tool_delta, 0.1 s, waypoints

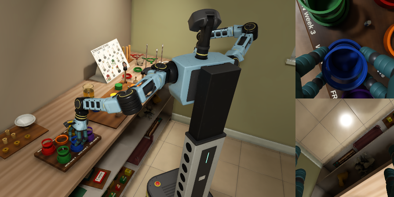R 401 643 1583, 0 100 0, -90 0 -43, 112, tips 19 -66 131, 19 66 131, -19 66 131, -19 -66 131. L -333 851 940, -20 96 -20, -71 0 70, 37, tips 19 27 131, 19 -27 131, -19 -27 131, -19 27 131. Base. Camera 927, 3 51 86, 100 -6 0

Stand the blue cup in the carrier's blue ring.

R500500500 L502503480500500500512t500508500i500492500m500492500r500508500 B500500500
